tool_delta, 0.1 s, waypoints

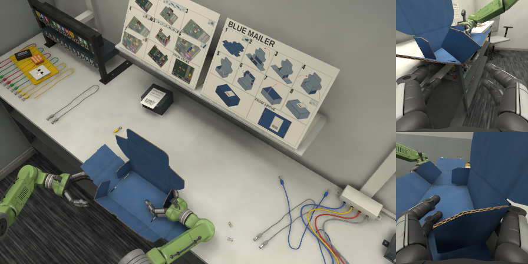R -171 1286 623, -75 17 64, 64 -8 77, 82, tips 18 -49 147, 18 49 146, -18 49 146, -18 -49 147. L -455 1300 647, 96 22 -17, -21 14 -97, 89, tips 18 52 147, 18 -53 147, -18 -52 147, -18 52 147. Base. Camera 2168, 0 81 59, 100 0 0

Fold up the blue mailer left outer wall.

R487497503499499496485t500500500i500493501m500500500r500512501 L542502538494498521499t500501500i500502500m500500500r500500500 B500500500
